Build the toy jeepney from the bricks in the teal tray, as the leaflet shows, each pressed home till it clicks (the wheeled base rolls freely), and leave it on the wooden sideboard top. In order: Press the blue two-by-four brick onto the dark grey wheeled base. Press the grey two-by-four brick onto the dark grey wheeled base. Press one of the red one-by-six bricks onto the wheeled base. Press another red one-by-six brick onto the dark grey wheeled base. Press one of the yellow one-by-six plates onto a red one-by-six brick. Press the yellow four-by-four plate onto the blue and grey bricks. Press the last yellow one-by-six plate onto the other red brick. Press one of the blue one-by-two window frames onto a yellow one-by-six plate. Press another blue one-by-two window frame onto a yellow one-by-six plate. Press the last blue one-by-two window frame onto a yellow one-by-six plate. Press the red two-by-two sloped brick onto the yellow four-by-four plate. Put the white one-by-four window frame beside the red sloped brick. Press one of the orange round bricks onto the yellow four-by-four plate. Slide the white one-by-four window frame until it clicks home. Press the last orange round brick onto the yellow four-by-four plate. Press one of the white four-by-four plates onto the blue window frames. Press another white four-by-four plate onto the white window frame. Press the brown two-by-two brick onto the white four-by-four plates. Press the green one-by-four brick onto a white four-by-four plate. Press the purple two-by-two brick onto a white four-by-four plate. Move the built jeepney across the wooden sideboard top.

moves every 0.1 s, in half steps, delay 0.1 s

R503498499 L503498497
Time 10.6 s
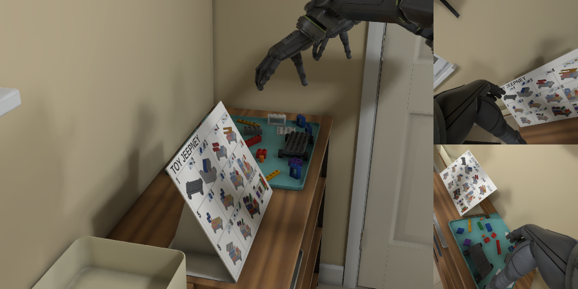C525 R586616667500600500401500488081t513490603i518589604m503590605r489590602l476588586e674606680 L535596543500600500599500512081t513510603i518411604m503410605r489410602l476412586e605548485

L505486494
L508468488500502500500
L519458463500506500500
L535456430500514500500
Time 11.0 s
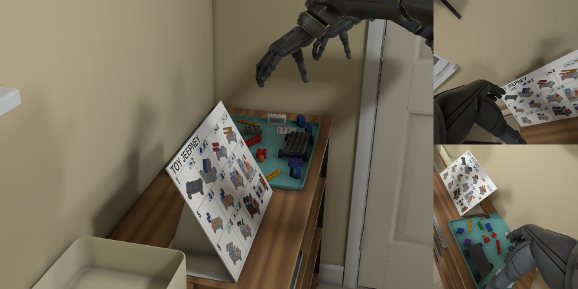C525 R586616667500600500401500488081t513490603i518589604m503590605r489590602l476588586e674606680 L535593542500600500599500511081t513510603i518411604m503410605r489410602l476412586e606548484

L548466401500518500500e553496401
L556478385500520500500e563506388
L558490379500522500500e568520386
L558498379500522500500e572532388
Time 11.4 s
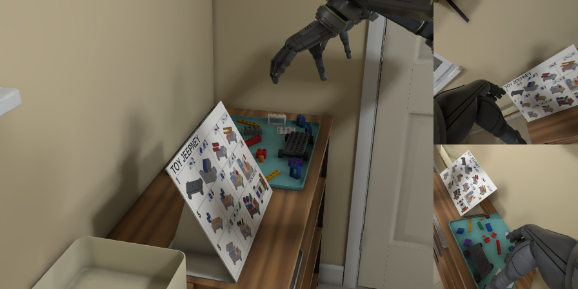C525 R586616667500600500401500488081t513490603i518589604m503590605r489590602l476588586e674606680 L543587525499600500600501500081t513510603i518411604m503410605r489410602l476412586e614547469

L557500381501522498500e576540394
L557500381499522497500
L560504380499522497500
L560512380498522499500
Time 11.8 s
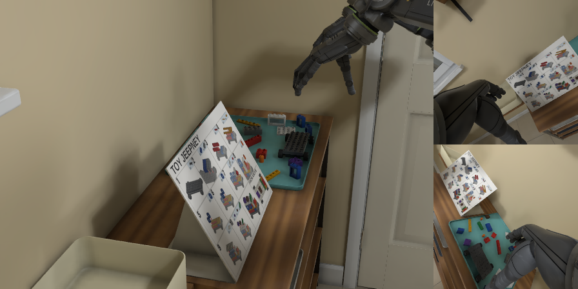C525 R586616667500600500401500488081t513490603i518589604m503590605r489590602l476588586e674606680 L552587504499600500599501487081t513510603i518411604m503410605r489410602l476412586e627553449

L555532387500522500500
L550558397501520498500
L539586421499516497500e564570452
L527608446499510497500e549562465
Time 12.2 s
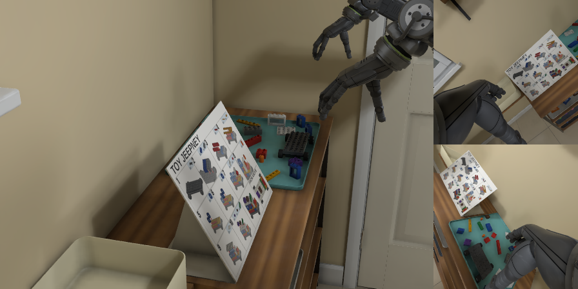C525 R586616667500600500401500488081t513490603i518589604m503590605r489590602l476588586e674606680 L561594484499600501597501474081t513510603i518411604m503410605r489410602l476412586e641566435

L516620470498506499500e532550478
L509626486500504500500
L504624495500504500500
L503620499
